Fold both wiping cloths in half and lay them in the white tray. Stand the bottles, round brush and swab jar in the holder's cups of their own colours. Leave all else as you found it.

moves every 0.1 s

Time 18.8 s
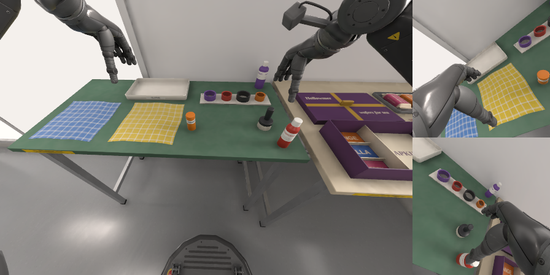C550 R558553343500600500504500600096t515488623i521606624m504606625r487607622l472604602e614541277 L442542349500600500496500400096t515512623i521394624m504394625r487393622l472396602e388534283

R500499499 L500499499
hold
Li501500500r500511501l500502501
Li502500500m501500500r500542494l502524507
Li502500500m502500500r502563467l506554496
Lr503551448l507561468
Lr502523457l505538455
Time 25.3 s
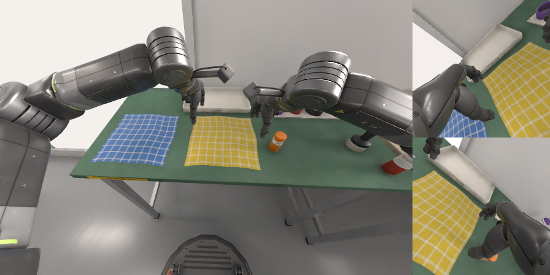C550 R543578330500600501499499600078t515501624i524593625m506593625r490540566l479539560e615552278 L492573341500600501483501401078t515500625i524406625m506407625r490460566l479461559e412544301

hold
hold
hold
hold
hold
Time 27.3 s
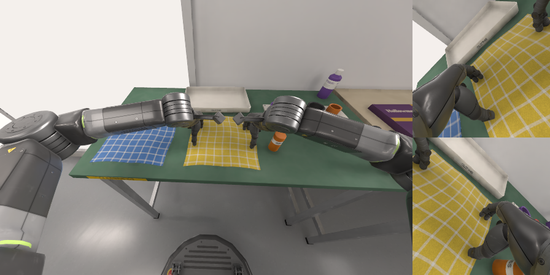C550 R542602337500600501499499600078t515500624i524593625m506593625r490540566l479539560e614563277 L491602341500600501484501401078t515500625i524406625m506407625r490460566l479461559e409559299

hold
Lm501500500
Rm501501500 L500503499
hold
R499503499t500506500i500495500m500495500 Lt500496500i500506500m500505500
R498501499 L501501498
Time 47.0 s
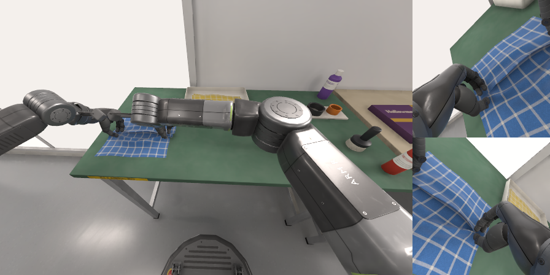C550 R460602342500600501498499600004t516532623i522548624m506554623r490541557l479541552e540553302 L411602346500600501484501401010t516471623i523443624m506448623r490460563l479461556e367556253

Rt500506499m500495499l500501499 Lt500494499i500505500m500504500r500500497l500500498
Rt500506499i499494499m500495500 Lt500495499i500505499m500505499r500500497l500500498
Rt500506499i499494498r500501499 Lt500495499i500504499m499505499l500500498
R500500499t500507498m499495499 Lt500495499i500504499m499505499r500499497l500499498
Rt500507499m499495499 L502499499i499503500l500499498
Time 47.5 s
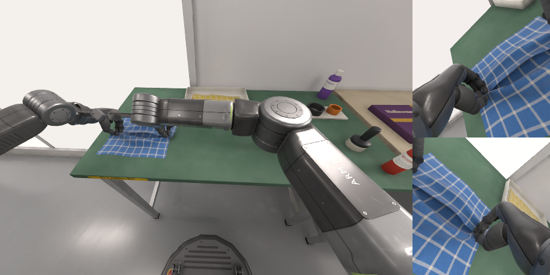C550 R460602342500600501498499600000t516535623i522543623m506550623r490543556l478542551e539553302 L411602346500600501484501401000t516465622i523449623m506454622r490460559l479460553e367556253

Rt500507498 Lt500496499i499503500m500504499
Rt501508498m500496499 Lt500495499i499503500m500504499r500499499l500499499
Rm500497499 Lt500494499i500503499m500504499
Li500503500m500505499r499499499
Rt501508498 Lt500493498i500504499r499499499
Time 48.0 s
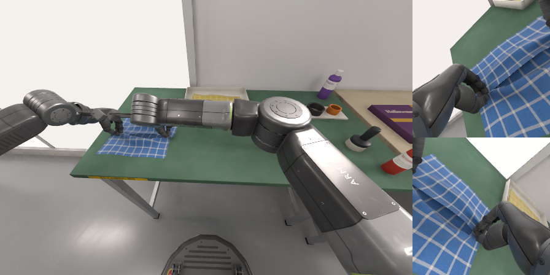C550 R460602342500600501498499600000t515537623i523544624m506545623r490543556l478542551e539553302 L411602346500600501484501401000t516465623i523452624m506455624r490458557l478458551e367556253

R501495499 L501496499t500492498
R501488499 L501488499t500491498i499504499r500499499
R501480499m500498499 L501480499
R501476499 L501476499
R501478499 L501479499t500490497i499504498
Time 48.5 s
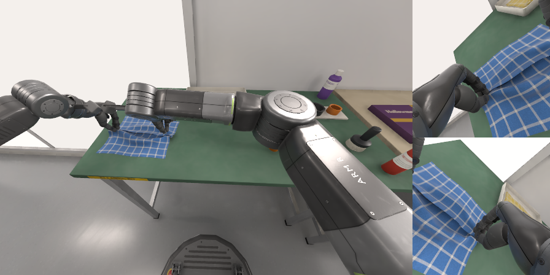C550 R460595342500600501498499600000t515537623i523545624m506545623r490543555l478542551e539549301 L411595346500600502484502401000t517465623i523453624m507455625r490457556l478458551e367555253

R501488499 L501487499
hold
Ri499499499m500500499 Li499504499
hold
Lm499502498
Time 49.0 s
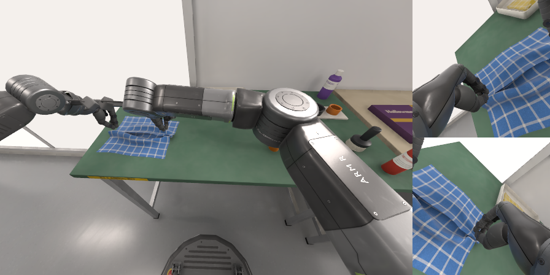C550 R460593342500600501498499600000t515538623i523547624m506546623r490543555l478542551e539548301 L411593346500600501484501401000t517463623i523453625m506457624r490457556l478458551e368554253

Rt501504499i499499499m500500501
Rt501500500i500501500m500502501 L501499499500501500500t500494498i499502499m499500499r500500501
R500500499500498500500t500491501i502511502m501513503r500499502l500499501 L502500499500503500500t499504500i502490502m501487502r500501503l501501502
R499501499500496500500t499479502i501526503m501525503r500498506l500499503 L503501499500504500500t499519502i502474503m502469504r500501504l501502505
R498502499500495500500t499475501i501528501m500532501r500498509l500499506 L504501498500505500500t499525501i502466501m501468502r500502508
R499501499500495500500i499518499l501499505 L504501498500505500500m499479500r500501504l500501504
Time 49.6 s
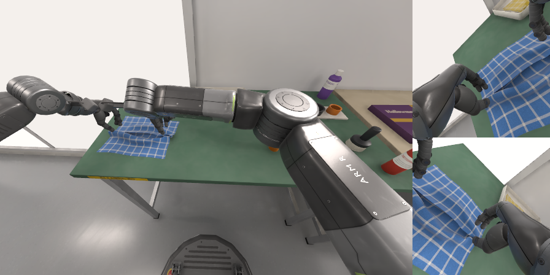C550 R459594342500600501494499600034t515521625i525570627m507570626r490541561l478540554e540548301 L412594345501600501479501402031t515478624i525432628m507431627r490459561l479460555e368554253

R499501499500495500500i499512498 L503501498500505500500i499486498m499487499
R499501499500495500500t500496500m500504500r500500502l500500502 L503501499500505500500t500504500r500500502l500500502
R499501499500495500500l500500502 L503501499500505500500
R499501499500496500500 L503501499500504500500i500499500r500500502l500500502
Lr500500502
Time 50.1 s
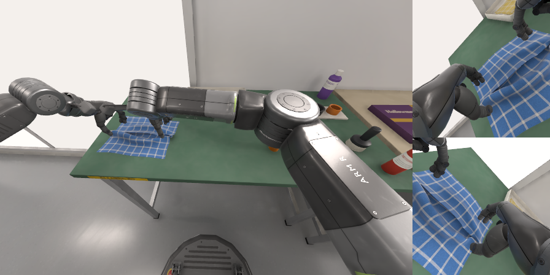C550 R458595342500600501486499599056t515511624i524582625m506582625r490540566l478540558e540549302 L413595345501600501471501404056t515489624i524418626m506418626r490459565l478461558e368555253

R500499499501499501500
Rl500499501
R501499499500500500500
R501499499
Rl501500500
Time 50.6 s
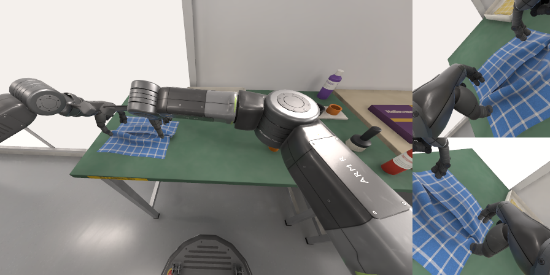C550 R458595342500600501485499599056t515511624i524582625m506582626r490540566l478539560e541549302 L413595345501600501471501404056t515489624i524418626m506418626r490459566l478461559e368555253

R501499499 L501499499
R501506499 L501506499
R501515499 L501514498
R501519499 L501518499e499500498
R501516499 L501517499
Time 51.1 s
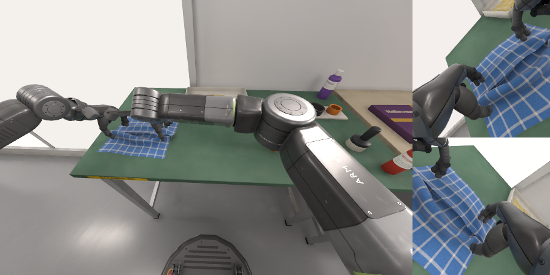C550 R458599342500600501485499599056t515511624i524582625m506582626r490540566l479539559e540552302 L413599345501600501471501404056t515489624i524418626m506418626r490459566l478461559e367555253

R501509499 L501509499
L501503498
hold
R501501499
hold
Rt500505500i500495500m500495500 L502501499t500495500i500504500m500505500
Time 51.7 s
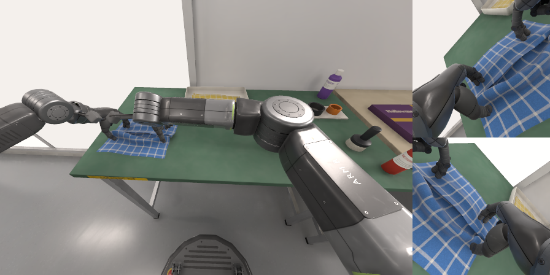C550 R458602342500600501485499599056t515511624i524582625m506582625r490540566l479539559e540553302 L413602345501600501471501404056t515488624i524418626m506418625r490459566l478461559e367555253

R499501499 L503501499i500505500
Ri500495500m500495500 L504501499i500505500m500505500
R499501499t501505500i500495500m500495500 Lt501495500i500505500m500505500
Rm500495499 Li500506500m500505500
Ri500496500m500494499 Lt502495500i500506500m500506500
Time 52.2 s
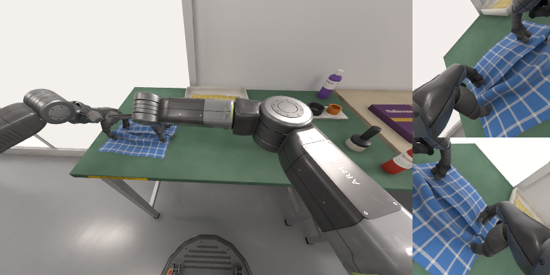C550 R457602342500600501485499599048t513512624i524574625m506576625r490540566l479539559e540553302 L413602345501600501471501404047t513487624i524426626m506424626r490459566l478461559e367555254

Rt502500500i500496500m500495500 Lt502495500i500506500m500506500
Ri500496500m500496500 Lt502495500i500506499m500506499
Ri500496500m500496500 Lt501495500i500506499m500506499
Ri500496500m500495500 Lt501494500i500506500m500506500
R500501499i500496500 L502501499m500505500
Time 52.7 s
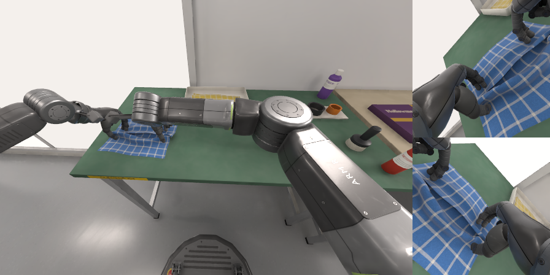C550 R457602342500600501485499599042t513512624i524569625m506570625r490540566l479539559e540553302 L413602345501600501471501404037t514485624i524435625m506432625r490459566l478461559e367555254

Ri500496500m500496500 Lt501494500i500504500m500505500
Ri500496500m500495500 L502501499t502493500i500505500m500505500
R500501499i500495500 Lt502498500i500505500m500505500
Ri500494500m500495500 Li500505500m500505500
Ri500494500m500495500 Li500506500m500505500
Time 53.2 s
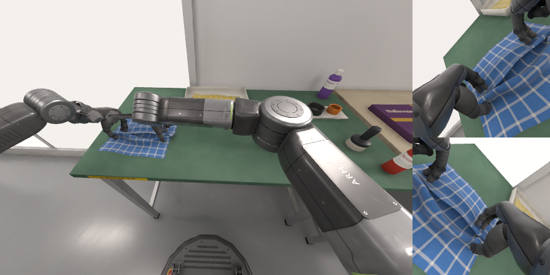C550 R457602343500600501485499599038t514511624i524565626m506563625r490540566l479539559e540553302 L414602345501600501471501404031t513485625i524440626m506439625r490459566l478461559e367555254

Ri499498499m500495500 Li500507500m500505500
R499501497m500495500 L503501498i500507499m500505500
Rm500495500 Lm500505500
Ri500499500m500495500 L503502497i499502499m500505500
R500501498i500501500m500495500 Lt501499500m500505500
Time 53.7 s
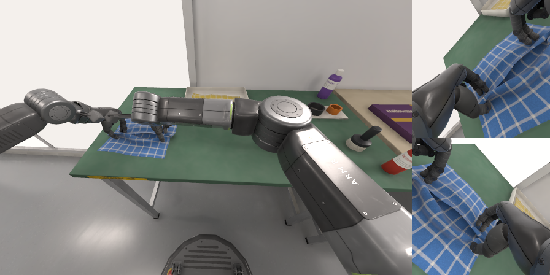C550 R457602343500600501485499599033t515512624i523564625m506556626r490540566l479539559e539552302 L414602345501600501471502404022t514483624i524447625m506447626r490459566l478461559e367555253

Rt501507500i500499500m500498499 Lm500506499
Rt501513499i500496499m500496498r500500499l500500499 Lt501494500i500501500m500502499
Rt501518498i499493498m499493496r500500497l500500497 Lt501488499i499504499m500503498r500500499
Rt501518497i499493498m499493497 L501501498t502483497i499507498m499505497r500500497l501500497
R500501500t501514498i499494499m500494498r500500497l501500497 L502501500t503481496i498508497m499506497
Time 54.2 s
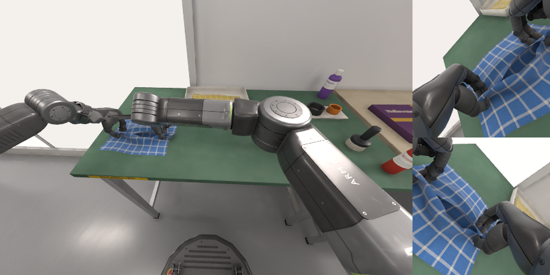C550 R457602342500600501485499599010t515528623i523557623m505549622r490540563l479539557e539553302 L414602345501600501471501404005t515472623i523452624m506453623r490459564l479461558e368555254

Rt501509498m500496499r500500497l501501498 L503500500t502485497i499506498m500506498r500500497
Rt501507499i500497500m500496500l501501498 Lm500504499r500500497l501499498
Rt501508499i500496500m500495500r500500497l500500498 Lt501490498i499505499m500504499l501499498
Rm500495499l500500498 L501499499t501489497i499506498m499505498r500500497l500500498
Rt500508498i500495499m499493498r500501497l500500498 Lm499506498r500500497l500500498
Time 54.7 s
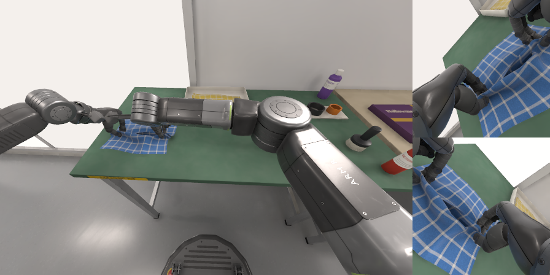C550 R457602342500600501485499599003t516532623i523552624m506547624r491540559l479540553e539553302 L415602345501600501471501404000t515469623i523454624m506455624r490460560l479460554e368555254

Rt500510498i500495499l500501498 Lt501488497i498506497l500500498
R500499499r499501498 L501499499r500499497l500499498
R500492499i499496499m500494497r499501498l500501499 L501492499l500499498
R500484499t500511497i499495499l500501499 L501484499
R500477499r500501499 L501477499i499506498r500499499l500499499
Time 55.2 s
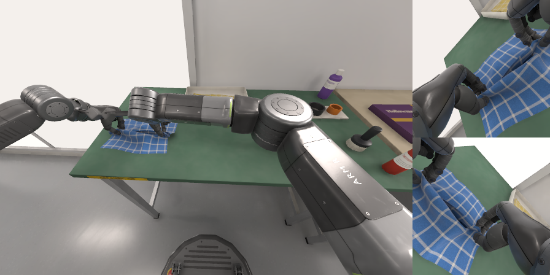C550 R456598342500600501485499599001t516532623i523550624m506546625r490542556l478541551e539551301 L415598345501600501471501404000t515469623i522454624m505455624r490459557l478459551e368555253

R501475498t500511497i499494499r500501499 L501475499t501488497
R501482498 L501482499r499499499
R501491499t501512497 Lt501487497r499499499
Ri498494498r500501500
Rt500513497
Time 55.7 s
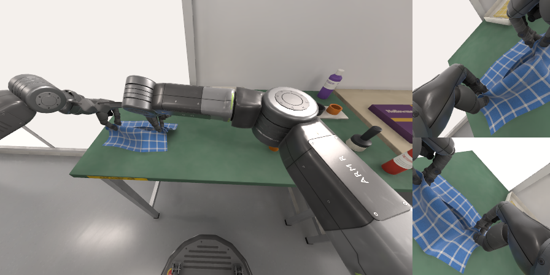C550 R456593342500600501485499599001t516532624i523549625m506546625r490543556l478542551e539547301 L415593345501600501471501404000t515468624i524455624m505455625r490457556l478458551e368553254

Rt500513496 Lt501487496
L501497499
R501489499t501514496e498499499 L501488499
R501475499i499494497e497487498 L501475499
R501460499e496472496 L501460499
R501450499e496462493 L502449499
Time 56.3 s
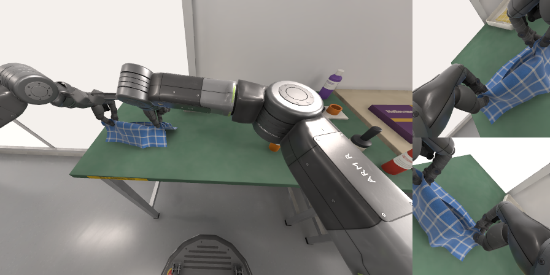C550 R456584342500600501485499599000t516532624i523549625m506546625r490543556l478542551e538542300 L415585345501600501471501404000t516468624i524455624m505455625r490457556l478458551e368552255

R507447501e499459492 L507446503
R514450506501500500500e506466493 L514449507501500501500
R529465515504499500500e520479499 L528464515504500501500
R542482523507499500500 L542481523507499500500
R551494529509499500500 L550495527509499500500
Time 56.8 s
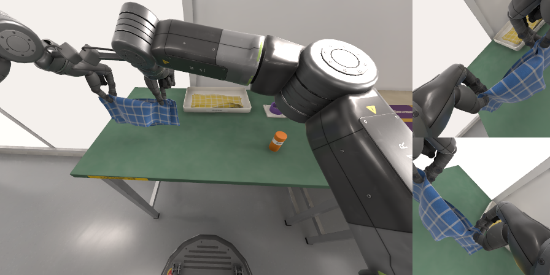C550 R464565347500600505484495599000t516532624i524549625m506547625r490543556l478542551e547528299 L422565350500600505471505404000t516468624i524455624m505455625r490457556l478458551e374546267

R552500529509499500500 L552501527509499500500
R551502528509499500500 L552502527510499500500
R551502528509499499500 L551501527510499499500t501487496e525500531
R552502529509499499500 L551502527510500499500e528499531
R551503529509500500500 L551502527510500500500e530500530
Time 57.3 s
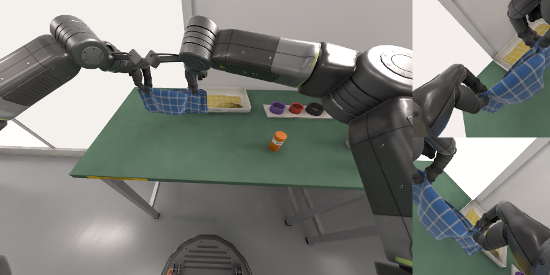C550 R492566364501598522482479596000t516532624i524549625m506547625r490543556l478542551e570531299 L450566366501598522473521406000t516468624i524455624m505455625r490457556l478458551e386546282

R552503529510500500500 L552502527510499500500e535501531
R552503529510499500500 L552502527510499499500
R551502528510499500500 L551502527510499499500
R551502528509499500500 L551503528510499500500
R550503531510499499500 L549504530510499500500
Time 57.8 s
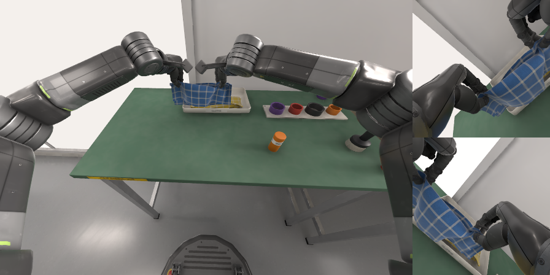C550 R517568380501593538481463591000t516533624i524549625m506547625r490543556l478542551e588537295 L476568381501593537474536410000t516468624i524455624m505455625r490457556l478458551e405548297

R547503534511499499500 L546504533511499500500e545506521
R536505538512500500500 L535505537512499499500e540508516
R524505541513500500500 L523505541514500499500e535511513
R510506543513500500500 L510506544514500500500e530514509
R502506544513500500500 L502506545514500500500e528515507
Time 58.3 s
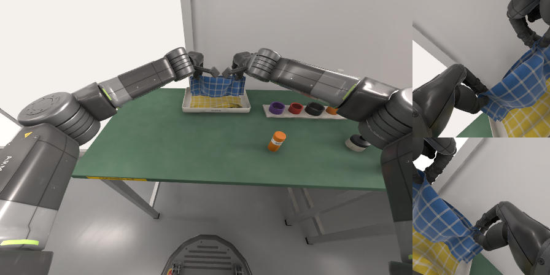C550 R534570400501583555480446582000t516533624i524549625m506547625r490543556l478542551e591545294 L492570401501583555475554420000t516468624i524455624m505455625r490457556l478458551e424552305

R499506544514500500500 L499507544514500499500e530515507
R499508542513500500500 L498508542513500499500
R499513526509500500500 L498514527509500500500
R499519508 L498519508504499500500
R498521490499500500500 L497522490499499500500
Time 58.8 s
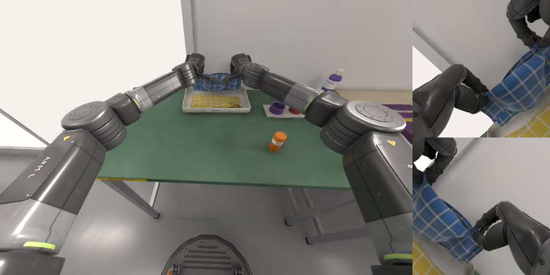C550 R534576417502573568479434572000t516533624i524549625m506547625r490543556l478542551e580555298 L493576418502573568475566429000t516468624i524455624m505455625r490457556l478458551e435559306

R498519479494501500500 L497520479495500500500
R498518474492500500500 L497518475492500500500
R499518473491500500500 L498519474490500500500
R500520473490500501500 L499520474490500500500e486500497
R499519474489500501500 L499520474490500501500
